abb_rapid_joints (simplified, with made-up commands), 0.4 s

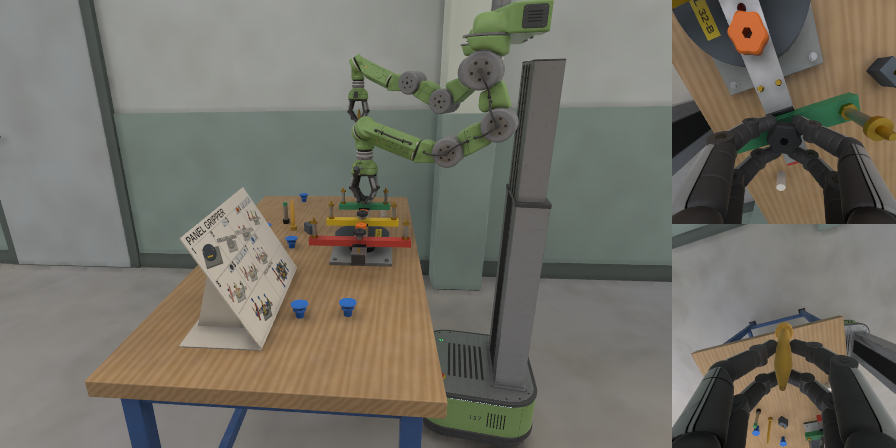R joints 26 48 55 9 121 147 -81, 603 -453 368, 0 0 -100, -100 7 0, 11, tips 19 -13 147, 18 13 147, -18 6 144, -18 -5 144. L joints -12 -21 68 61 128 138 -52, 461 113 138, 0 0 -100, 98 -20 0, 15, tips 20 15 146, 18 -16 146, -18 -10 145, -18 12 145. Torso joints 842. Base. Camera 171 1609 572, 25 -91 -33, -97 -25 -2
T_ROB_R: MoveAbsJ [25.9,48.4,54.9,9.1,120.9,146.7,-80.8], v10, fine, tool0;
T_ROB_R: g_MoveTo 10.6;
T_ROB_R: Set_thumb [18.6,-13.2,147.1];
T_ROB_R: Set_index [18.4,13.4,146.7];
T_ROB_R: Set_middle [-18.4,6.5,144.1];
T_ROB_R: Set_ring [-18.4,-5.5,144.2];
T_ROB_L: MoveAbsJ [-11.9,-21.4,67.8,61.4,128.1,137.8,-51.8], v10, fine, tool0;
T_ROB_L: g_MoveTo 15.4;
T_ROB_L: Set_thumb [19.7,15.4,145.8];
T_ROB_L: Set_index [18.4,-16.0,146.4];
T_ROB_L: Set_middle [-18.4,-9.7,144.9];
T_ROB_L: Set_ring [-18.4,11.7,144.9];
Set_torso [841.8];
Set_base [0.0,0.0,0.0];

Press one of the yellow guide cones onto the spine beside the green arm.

T_ROB_R: MoveAbsJ [25.7,48.5,54.7,9.2,120.9,146.7,-80.6], v10, fine, tool0;
T_ROB_R: g_MoveTo 0.0;
T_ROB_R: Set_thumb [18.6,-3.7,143.2];
T_ROB_R: Set_index [19.4,-1.6,140.7];
T_ROB_R: Set_middle [-18.4,0.1,141.2];
T_ROB_R: Set_ring [-18.4,0.9,141.3];
T_ROB_L: MoveAbsJ [-11.4,-24.8,75.7,54.1,131.6,132.6,-98.9], v80, fine, tool0;
T_ROB_L: g_MoveTo 0.9;
T_ROB_L: Set_thumb [18.0,-8.6,133.5];
T_ROB_L: Set_index [19.4,20.0,126.4];
T_ROB_L: Set_middle [-17.9,17.4,129.3];
T_ROB_L: Set_ring [-18.4,-15.6,129.7];
Set_base [0.2,0.1,0.0];
